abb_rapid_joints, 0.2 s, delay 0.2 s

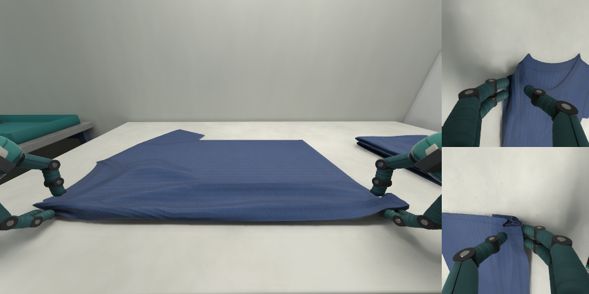R joints 59 88 -66 135 52 -63 -107, 398 -298 833, 36 0 -93, -93 -1 -36, 24, tips 0 -22 145, 12 18 146, -12 18 146. L joints 69 91 -80 135 -130 57 76, 399 311 831, 37 0 -93, 93 1 37, 24, tips 0 23 145, 12 -18 146, -12 -19 146. Torso joints 456. Base. Head 0 25. Camera 198 0 1034, 91 0 -42, 0 -100 0
T_ROB_R: MoveAbsJ [58.9,88.0,-66.1,135.0,51.9,-63.0,-107.1], vmax, fine, tool0;
T_ROB_R: g_MoveTo 23.5;
T_ROB_R: Set_thumb [0.0,-22.4,144.5];
T_ROB_R: Set_index [11.5,18.4,146.4];
T_ROB_R: Set_middle [-11.5,18.0,146.1];
T_ROB_L: MoveAbsJ [69.3,91.2,-80.1,134.8,-129.7,57.0,76.0], vmax, fine, tool0;
T_ROB_L: g_MoveTo 24.4;
T_ROB_L: Set_thumb [0.0,22.8,144.6];
T_ROB_L: Set_index [11.5,-18.3,146.3];
T_ROB_L: Set_middle [-11.5,-19.1,146.3];
Set_torso [456.3];
Set_base [0.0,0.0,0.0];
Set_head [0.0,25.0];

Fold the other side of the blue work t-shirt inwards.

T_ROB_R: MoveAbsJ [58.6,88.8,-66.1,135.7,52.8,-62.6,-107.1], vmax, fine, tool0;
T_ROB_R: g_MoveTo 51.5;
T_ROB_R: Set_thumb [0.0,-34.7,145.3];
T_ROB_R: Set_index [11.5,34.0,147.0];
T_ROB_R: Set_middle [-11.5,33.6,146.4];
T_ROB_L: MoveAbsJ [69.1,91.8,-80.0,135.7,-129.4,57.2,76.1], vmax, fine, tool0;
T_ROB_L: g_MoveTo 50.3;
T_ROB_L: Set_thumb [0.0,34.8,145.3];
T_ROB_L: Set_index [11.5,-33.3,146.7];
T_ROB_L: Set_middle [-11.5,-33.4,146.7];
Set_base [0.1,0.2,0.0];
